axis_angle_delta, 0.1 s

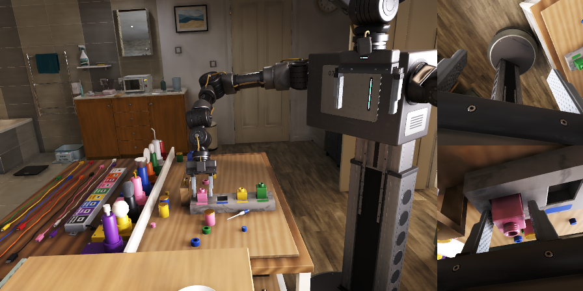R 545 -280 66, 26 41 -88, -85 53 0, 48. L 380 220 432, 0 0 -100, 23 -97 0, 110. Base. Camera 1038 647 580, -50 -81 -30, -84 54 -5

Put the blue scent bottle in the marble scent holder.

right position: 0.0 -0.1 2.1; rotation: -0.75 0.65 -0.14 0.2
left position: 0.0 0.0 0.0
base: 0.0 0.0 0.0
